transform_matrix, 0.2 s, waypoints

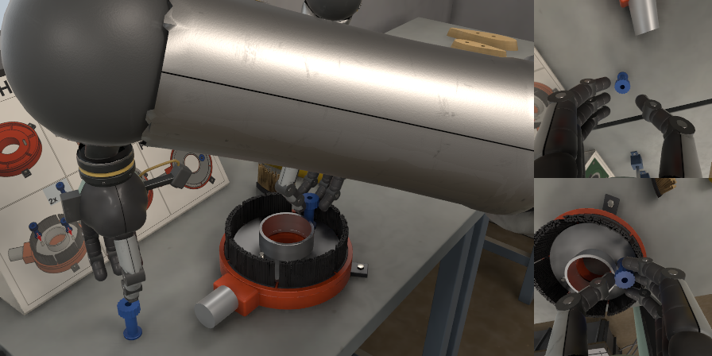R 427 -26 91, 0 -2 -100, -34 -94 2, 22, tips 0 -18 144, 23 8 143, 0 21 147, -23 9 144. L 546 248 100, 1 0 -100, -84 55 -1, 34, tips 0 26 145, 23 -25 146, 0 -25 147, -23 -25 147. Base. Camera 121 671 593, 40 -75 -53, -88 -48 0
right matrix: 0.941 -0.337 -0.001 0.427 -0.337 -0.941 -0.016 -0.026 0.005 0.016 -1.000 0.091; gripper: 0.022; thumb: 0.000 -0.018 0.144; index: 0.023 0.008 0.143; middle: 0.000 0.021 0.147; ring: -0.023 0.009 0.144
left matrix: -0.550 -0.835 0.006 0.546 -0.835 0.550 -0.004 0.248 0.000 -0.007 -1.000 0.100; gripper: 0.034; thumb: 0.000 0.026 0.145; index: 0.023 -0.025 0.146; middle: 0.000 -0.025 0.147; ring: -0.023 -0.025 0.147
base: 0.000 0.000 0.000

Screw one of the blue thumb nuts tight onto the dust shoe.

right matrix: 0.698 -0.716 -0.009 0.426 -0.716 -0.698 -0.015 -0.027 0.005 0.017 -1.000 0.092; gripper: 0.007; thumb: 0.000 -0.008 0.141; index: 0.023 0.011 0.144; middle: 0.000 0.010 0.144; ring: -0.023 0.012 0.145
left matrix: -0.550 -0.835 0.006 0.546 -0.835 0.550 -0.003 0.248 -0.001 -0.006 -1.000 0.100; thumb: 0.000 0.027 0.145
